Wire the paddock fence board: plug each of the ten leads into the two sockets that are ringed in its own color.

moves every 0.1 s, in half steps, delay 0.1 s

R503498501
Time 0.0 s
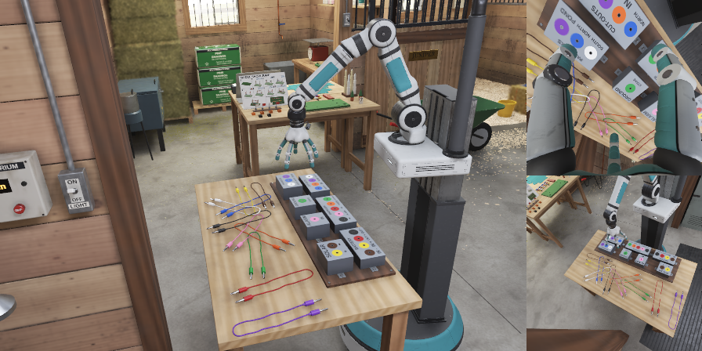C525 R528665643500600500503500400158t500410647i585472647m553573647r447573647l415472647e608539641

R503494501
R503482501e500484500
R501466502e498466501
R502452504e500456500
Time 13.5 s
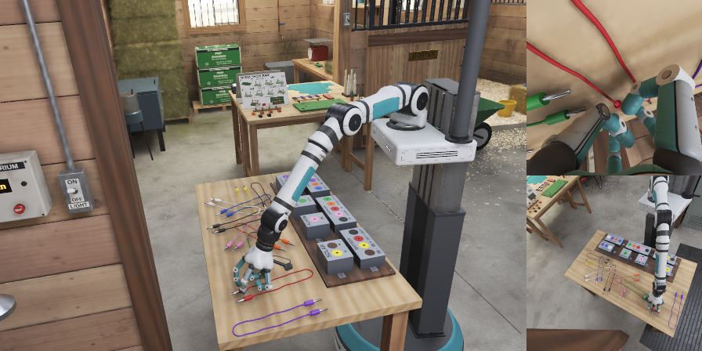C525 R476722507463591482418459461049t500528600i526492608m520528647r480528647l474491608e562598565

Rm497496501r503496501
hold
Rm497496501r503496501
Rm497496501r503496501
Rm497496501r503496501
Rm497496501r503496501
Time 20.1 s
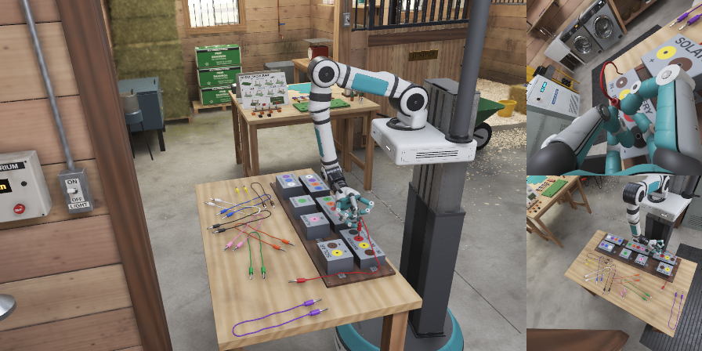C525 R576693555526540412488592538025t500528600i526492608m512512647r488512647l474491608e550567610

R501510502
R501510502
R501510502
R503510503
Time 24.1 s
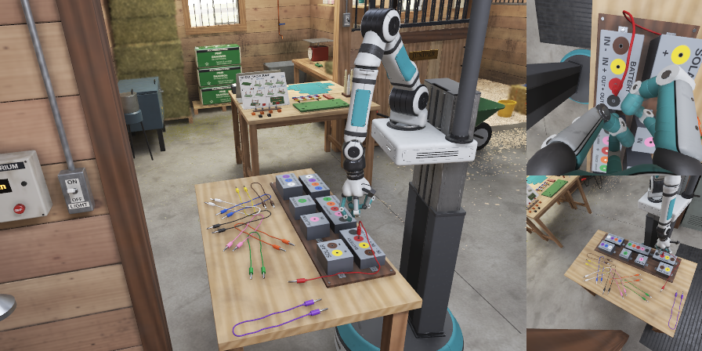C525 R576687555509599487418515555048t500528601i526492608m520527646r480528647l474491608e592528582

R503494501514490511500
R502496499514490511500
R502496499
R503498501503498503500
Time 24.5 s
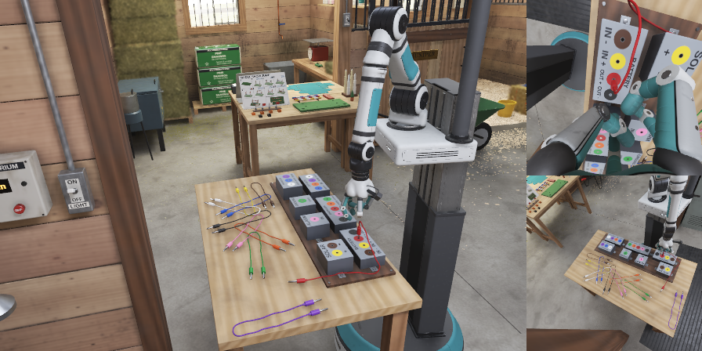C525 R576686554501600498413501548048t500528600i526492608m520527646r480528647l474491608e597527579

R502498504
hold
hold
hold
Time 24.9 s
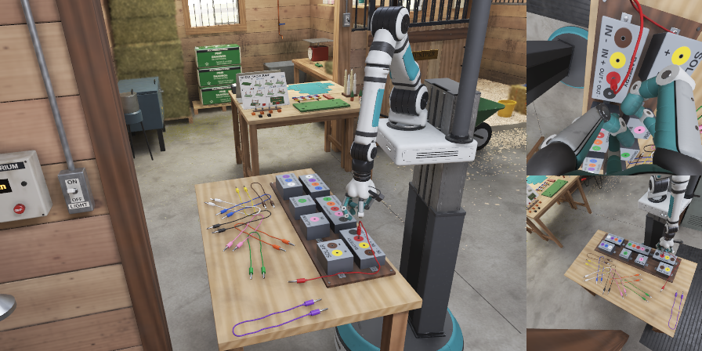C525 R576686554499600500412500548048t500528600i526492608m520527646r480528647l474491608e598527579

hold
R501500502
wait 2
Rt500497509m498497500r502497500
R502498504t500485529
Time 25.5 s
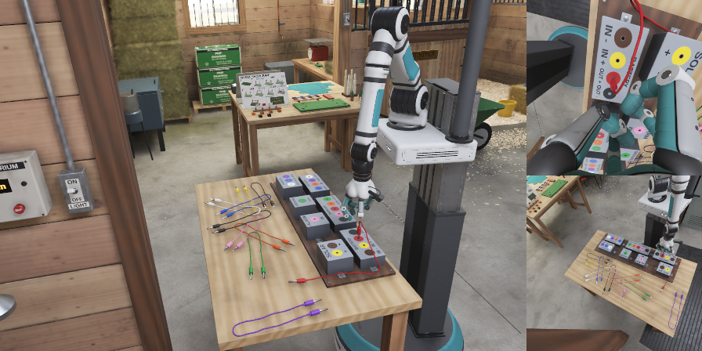C525 R576686554499600500412500548048t500528601i526492608m520527646r480528647l474491608e597527579

Rt500477534
Rt500484516
Rt500485508
Rt500484506
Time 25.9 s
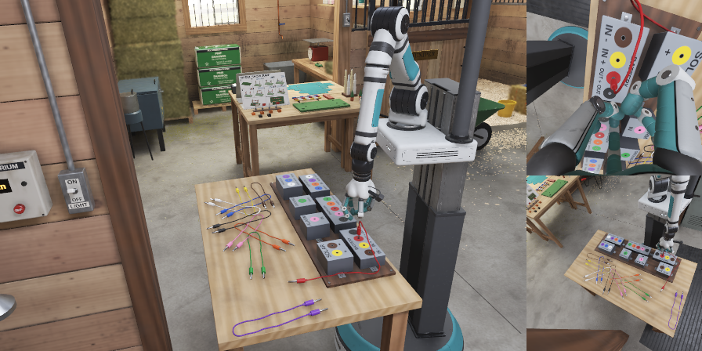C525 R576686554499600500412500548031t500509630i526492608m518525646r482525647l474491608e597527579

Rt500481510
Rt500479510
Rt500479508
Rt500485503
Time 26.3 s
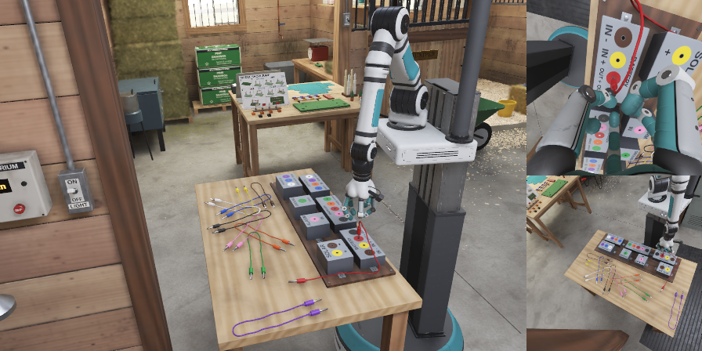C525 R576686554499600500412500548034t500486641i526492608m518525646r482525647l474491608e597527579

Rt500492500
Rt500498499
R501504502t500498501
R501526502t500494504
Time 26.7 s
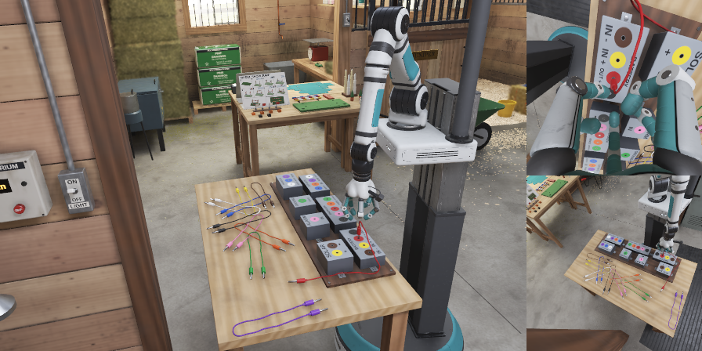C525 R576686554499600500412500548041t500475642i526492608m518525646r482525647l474491608e597527578

R503546501
R502544499
R501530502
R502514504
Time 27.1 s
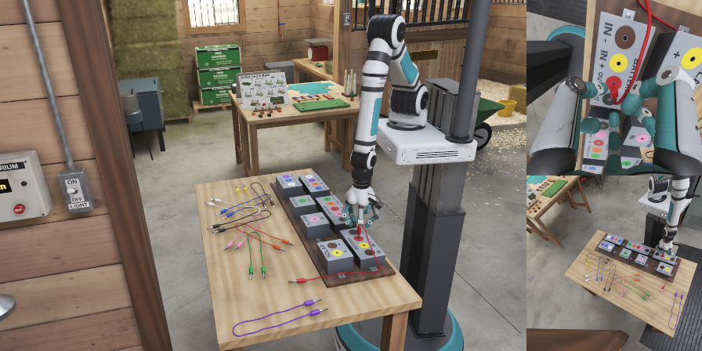C525 R576694554500600500412500548045t500470646i526492608m518525646r482525647l474491608e593533573

hold
hold
hold
Rt500510500m495493501r506492500
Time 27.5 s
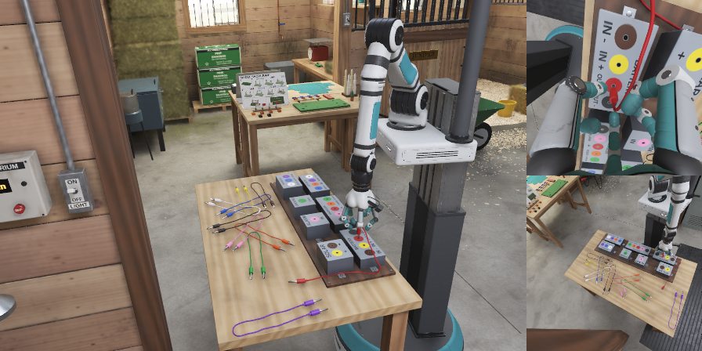C525 R576696554499600500412500548045t500470646i526492608m518525646r482525647l474491608e592534572

R501500502t500512502r505493501
Rt500512502m495493501r505493501
Rt500513500m494493500r505493500
Rm494493500r505493500
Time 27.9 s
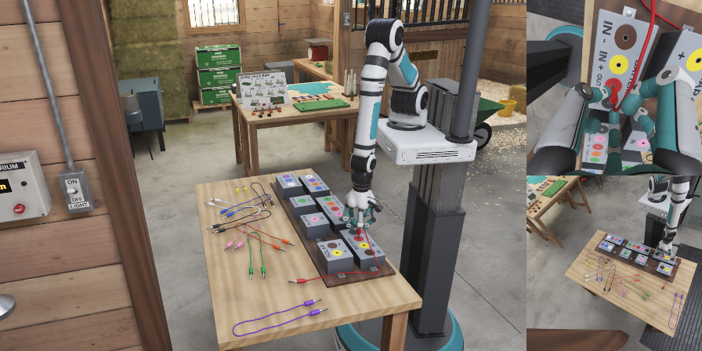C525 R576696554499600500412500548027t500482648i526492608m514518647r487518648l474491608e592534572

Rm495493500r506492499
Rt500506498m494492498r507491497
Rt500507496m493490496r507490496
Rt500509495m492489495r508489494
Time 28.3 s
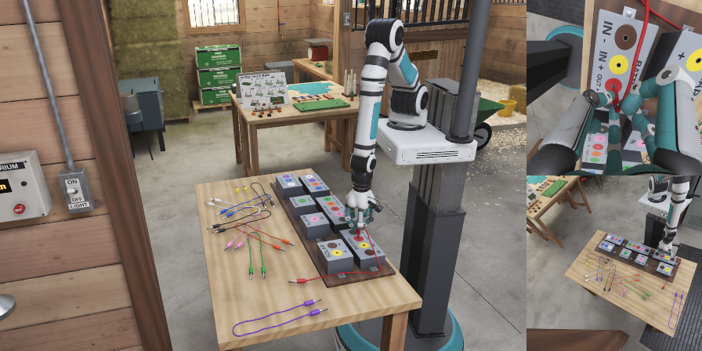C525 R576696554499600500412500548011t500488648i526492608m508511648r492511648l474491608e592534572

Rt500510494m492489494r508489494
Rt500512493m491490494
Rt500514491
Rt500512492m494494496r505495496
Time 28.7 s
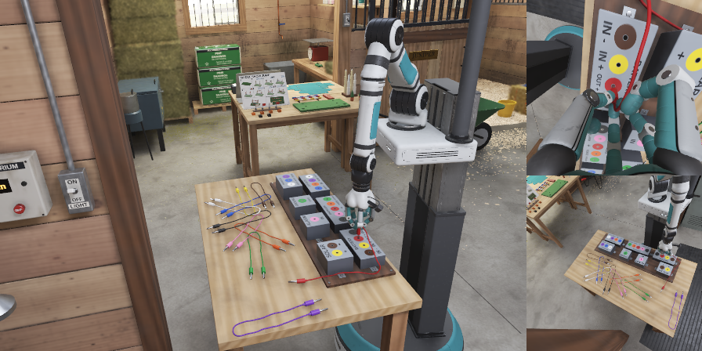C525 R576696554499600500412500548002t500491646i526492608m505507647r495506647l474491608e592534572

Rt500511493m495495497r504495497
R501504502
R501510502
R503516503
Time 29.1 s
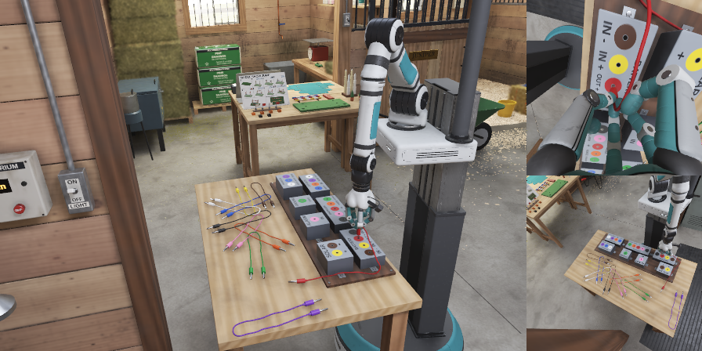C525 R576696554499600500412500548001t500491646i526492608m505506647r495506647l474491608e592534572

R503520503
R501520502
R501526502t500499501
R502526504t500498502
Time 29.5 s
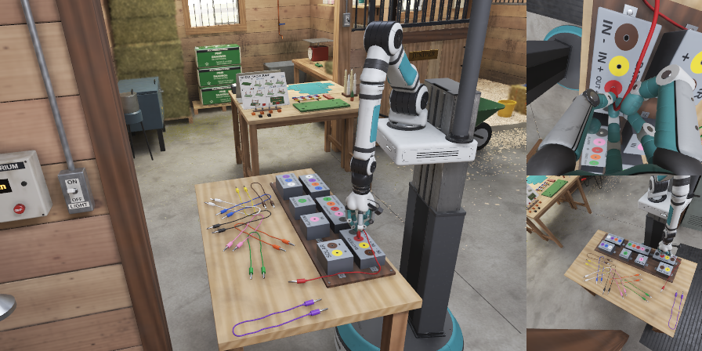C525 R576699554499600500412499548001t500490646i526492608m505506647r494506647l474491608e590537570

R502524504t500499502
R503526503t500501501
R503528503t500503500
R502518504t500504499
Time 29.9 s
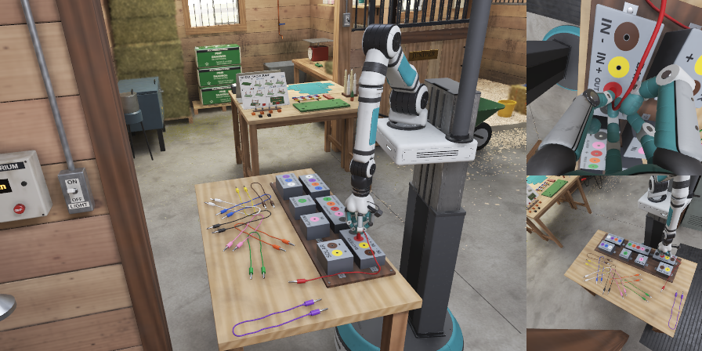C525 R576701554499600499412499548001t500488648i526492608m505505646r494505646l474491608e589538569

R502506504
R502502504t500502498
R502498504t500502497
Rt500503495
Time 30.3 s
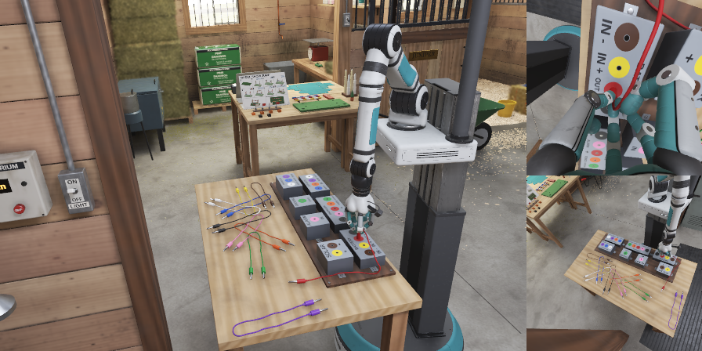C525 R576701554499600500412500548002t500488648i526492608m505506647r494505647l474491608e590538569

Rt500505494
Rt500507495m495495496
Rt500509496
Rt500501498m505507501r495507501
Rt500489497
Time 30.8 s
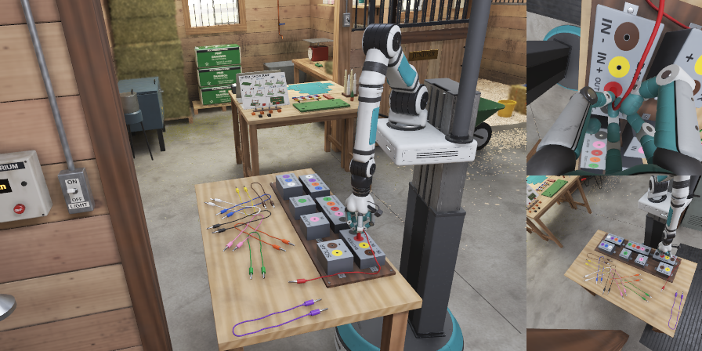C525 R576701554499600500412500548001t500488645i526492608m504505646r494505646l474491608e589538569

Rm505507501r494507501
Rt500488497m505507500r495507500
Rt500487502m505507500r495508500
Rt500491504m505507500r496508500
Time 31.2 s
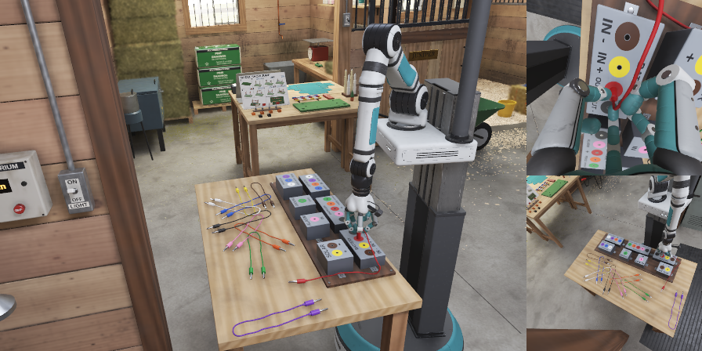C525 R576701554499600500412500548020t500478642i526492608m510512647r489512647l474491608e589538569

Rm505507499r496508499
Rm505508500r495508500
Rt500500501m504507500
hold
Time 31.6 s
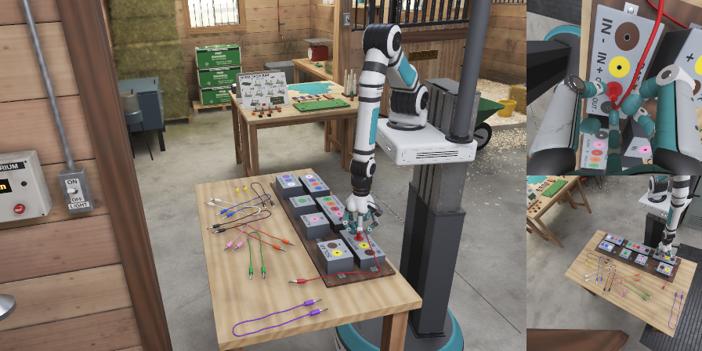C525 R576701554499600500412500548039t500469646i526492608m515520646r484521646l474491608e589538569

hold
R501454502
R500410500500498500500
R494396496500492504500
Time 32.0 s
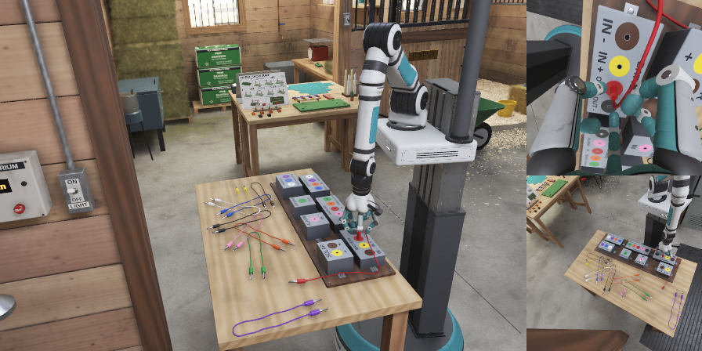C525 R576697554500600500412500548045t500469647i526492608m518525647r482525647l474491608e591535572

R484406487501484508500
R456434464504482509500
R432464444504482509500
R422490436503480507500
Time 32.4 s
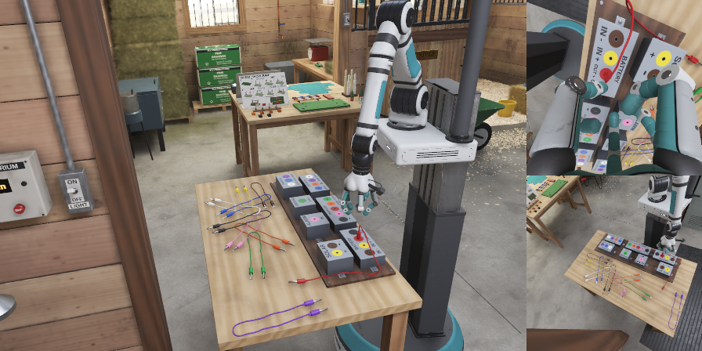C525 R571678550494600500408495539045t500469647i526492608m518525647r482525647l474491608e602523583

R420504437501480508500
R421514438500482511500
R421520438500482511500
R424528439502480510500
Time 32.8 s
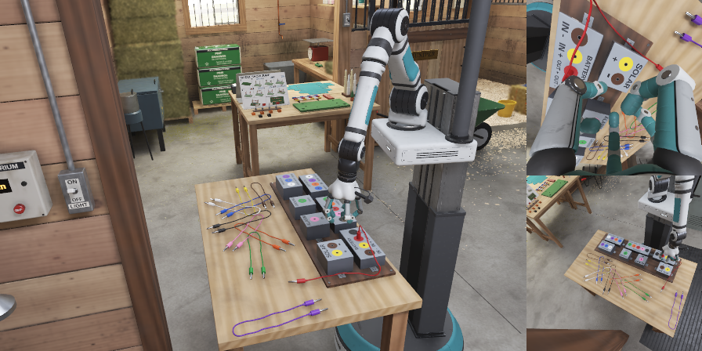C525 R553678536488599501404488525045t500469647i526492608m518525647r482525647l474491608e596529576

R427536442502480510500
R432546444500482511500
R436554447501482513500
R443566455501480513500
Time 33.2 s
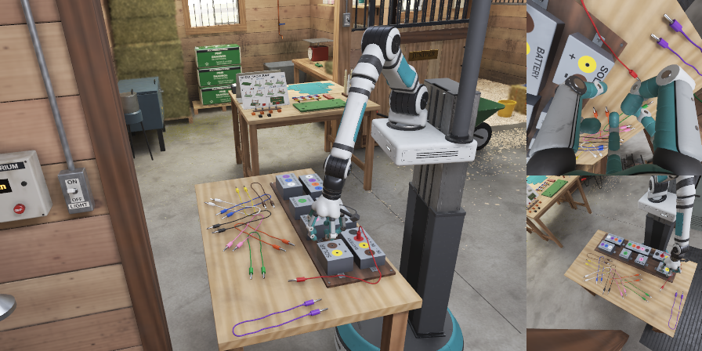C525 R537686522481598501402481511045t500469647i526492608m518525647r482525647l474491608e587541567

R455576463500482511500
R472574475500484509500
R486564489499486507500
R497536497
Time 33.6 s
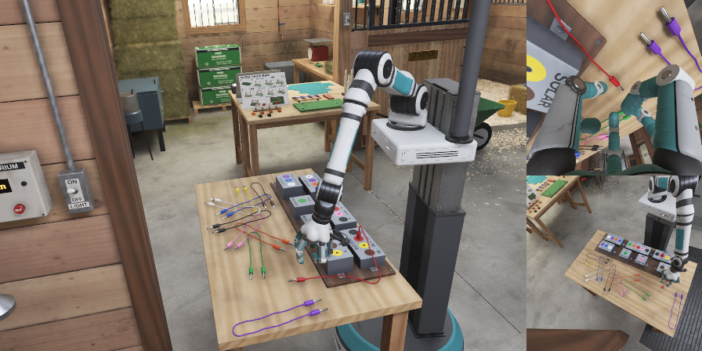C525 R526702513474597499403474497045t500469647i526492608m518525647r482525647l474491608e581558559

R501510502499498503500
hold
hold
Rt500510500m503503500r498503500
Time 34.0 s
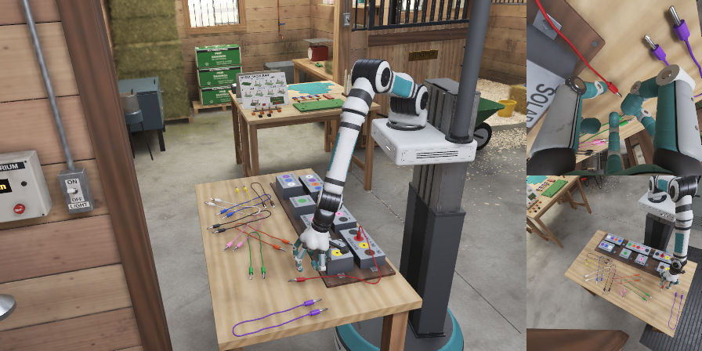C525 R525707513472596498404472494045t500469647i526492608m518525647r482525647l474491608e580562557

Rt500515501
Rt500524492
Rt500531480
Rt500531475
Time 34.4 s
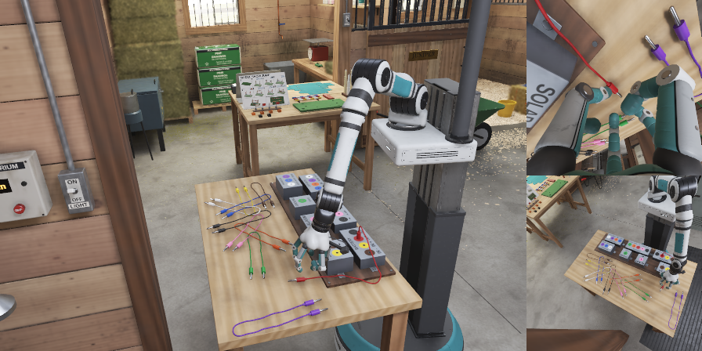C525 R525707513472596498404472494037t500489643i526492608m520528647r480527647l474491608e580562557

Rt500524478
Rt500519481
Rt500516479
Rt500510482
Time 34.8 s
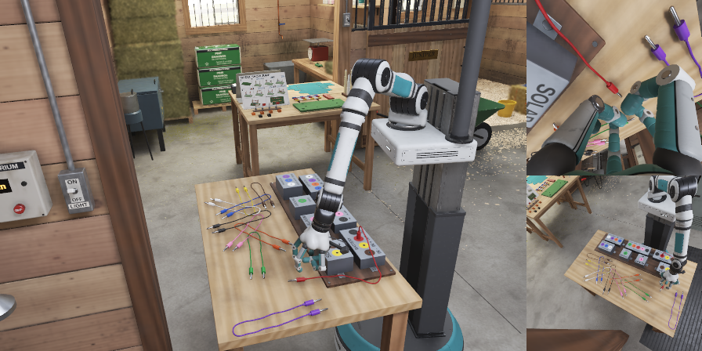C525 R525707513472596498404472494042t500518618i526492608m521528647r480528647l474491608e580562557

hold
hold
R501530508500502500500
R501560513500506500500
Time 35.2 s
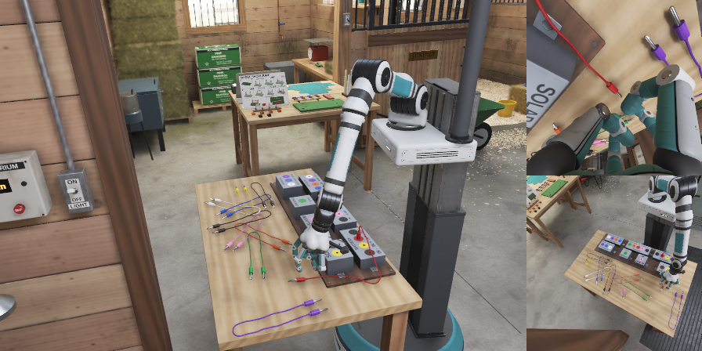C525 R525707513472596498404472494049t500528600i526492608m521528647r480528647l474491608e579564557

R503564512
R502546504
R503530501
R503518503
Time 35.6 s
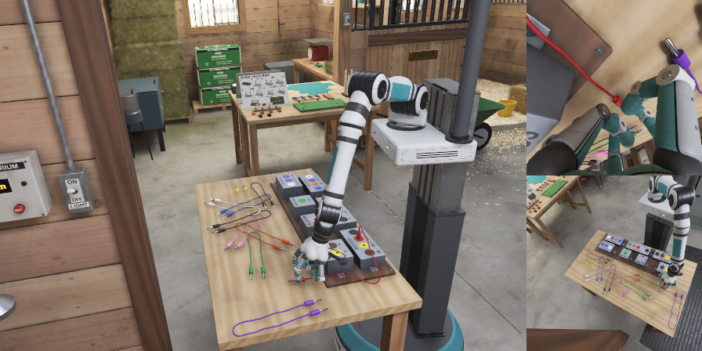C525 R525719514473596499404473496049t500528601i526492608m521528647r480528647l474491608e577571555

R503510503
R504506505t500500499
hold
hold
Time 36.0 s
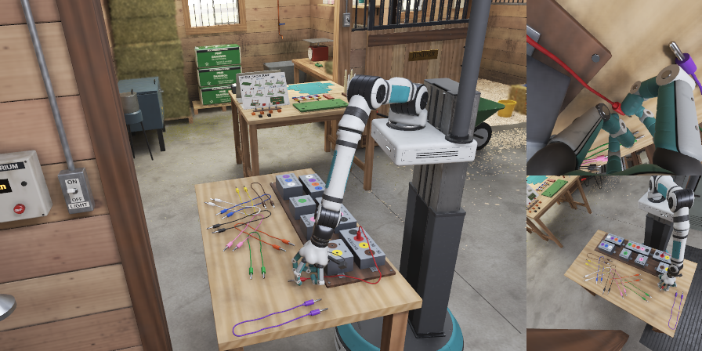C525 R525722514474596499404474497049t500528600i526492608m521528647r480528647l474491608e576574554

Rt500500501m497497501r503497501
Rt500499502
hold
Rm498497501r502497501
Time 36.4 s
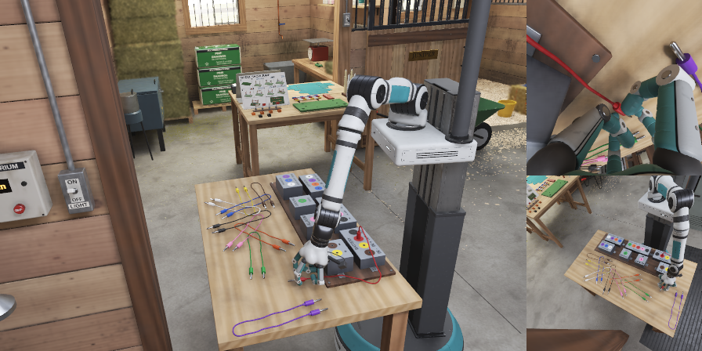C525 R525722514474597499403474497045t500528600i526492608m519526648r482526648l474491608e576574554

Rt500499500m498497501r502496501
Rt500499498m498497501
Rt500499499m498497500r502497500
Rt500499499m497496500r503496500
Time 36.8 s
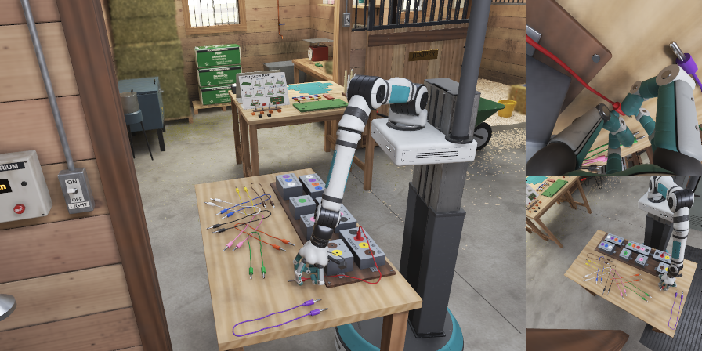C525 R525722514474597499403474497040t500527600i526492608m517523649r483523649l474491608e576574555

Rt500499499m497496500r503496499
Rt500499499m497496500r504495499
Rt500499498m496495499r504495499
Rt500500497m496494498r504496499
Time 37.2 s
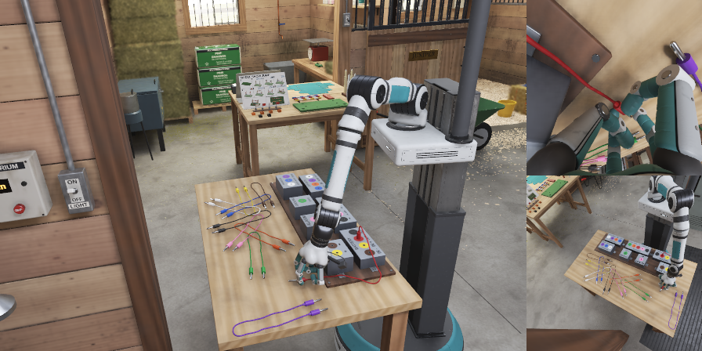C525 R525722514474597499403474497033t500526598i526492608m514519649r486519648l474491608e576574555

Rt500502497m495495498r505496498
Rt500503499m496496498r507495497
Rt500504502r509495496
Rt500502501r510496496
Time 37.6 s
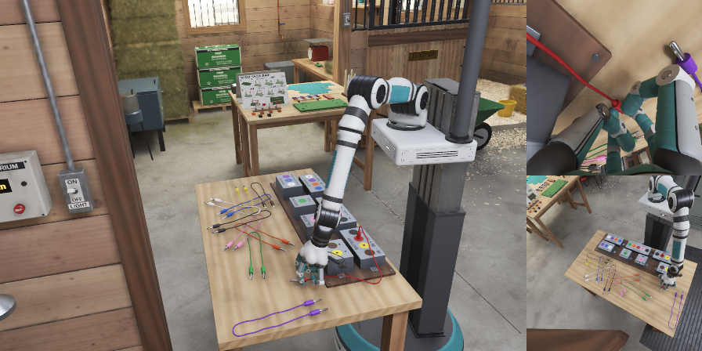C525 R525722514474596499404474497030t500528595i526492608m514516648r487515648l474491608e576574554

R502500506t500499500r511496495
R502494506t500496504
R502488506t500495504r510497496
R503482503
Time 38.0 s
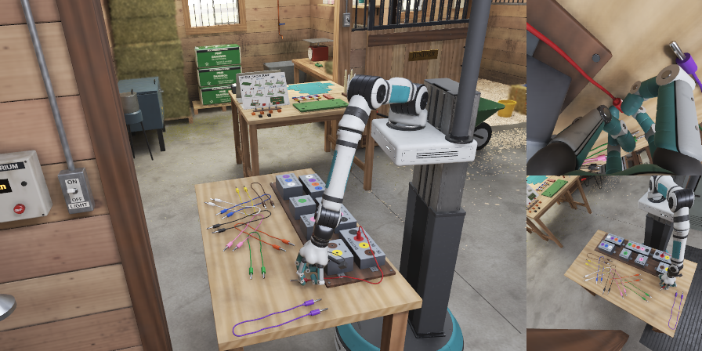C525 R525721514473596499404473497027t500527598i526492608m516515649r490512646l474491608e576573555

R491476495499492503500t500501500r500502501
R475472483499486503500t500503499r499504502
R458478473498480501500t500503500r499506502
R448490466500474500500r502505501
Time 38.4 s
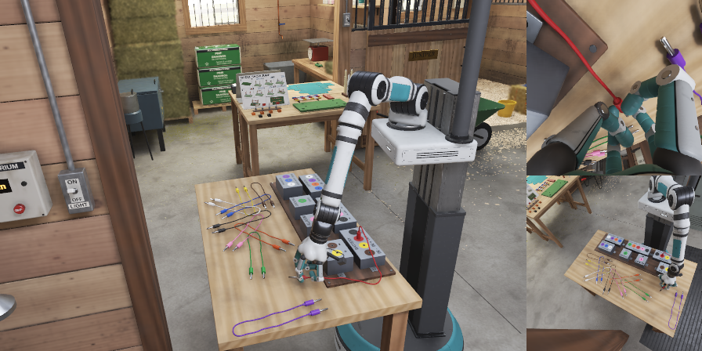C525 R522717513472596498404472492028t500527599i526492608m516515649r489513647l474491608e576571556

R457506471500478500500r505503499
R473518483500488500500t500500499r509499497
R488520492498494501500
R499518498
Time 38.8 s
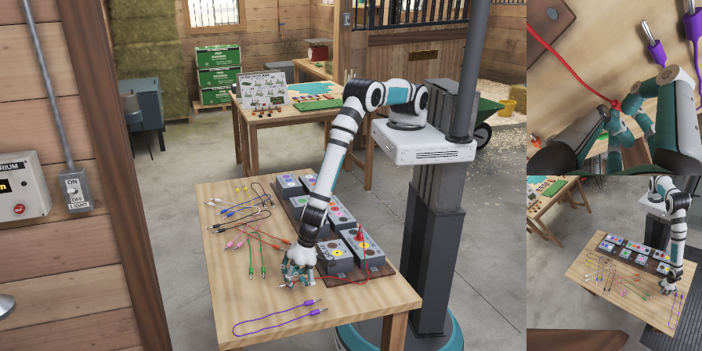C525 R513718506474596494406473478031t500528600i526492608m514515648r488517648l474491608e573577556

R503510501
hold
R501498502
hold
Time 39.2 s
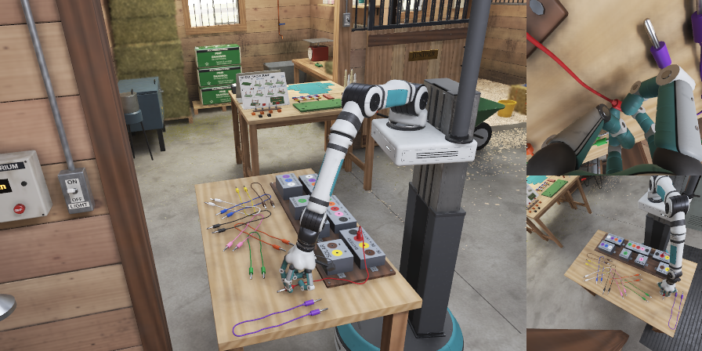C525 R513721506473596493407472477030t500528599i526492608m515514648r489517648l474491608e573580556

Rt500500502m499501500r500499500
Rm502503500r498503500
Rt500500499
Rm502504500r499504500
Rm502503500r499504500
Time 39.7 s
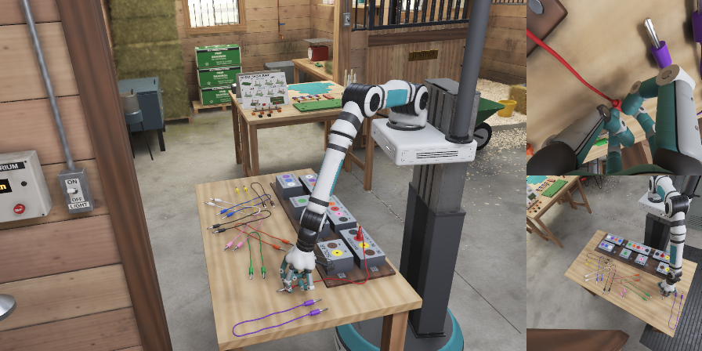C525 R513721506473596493407472477034t500528599i526492608m517517648r487519648l474491608e573580556

Rm501504500r498503500
Rt500500501m500505500r497503500
Rm500505500r497503500
Rt500500502m501505499r497503499
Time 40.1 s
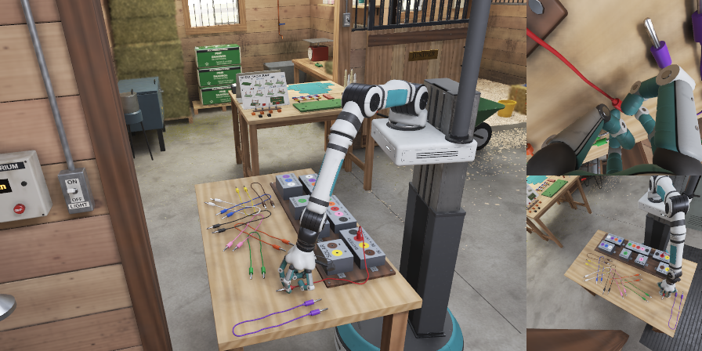C525 R513721506473596493407472477038t500528598i526492608m518520648r486522648l474491608e573580556

Rm501504499r497503499
Rm502504499r497503499
Rm502504499r497503499
Rt500500499r497503500
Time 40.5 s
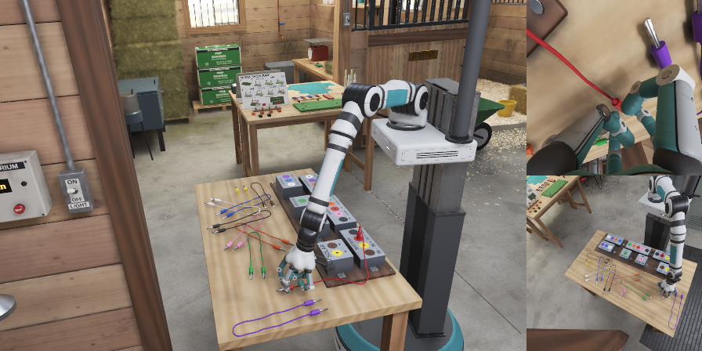C525 R513721506473596493407472477044t500528600i526492608m519525647r482525647l474491608e573580556

Rt500500498
R503480501
R503452501
R501432502t500500501
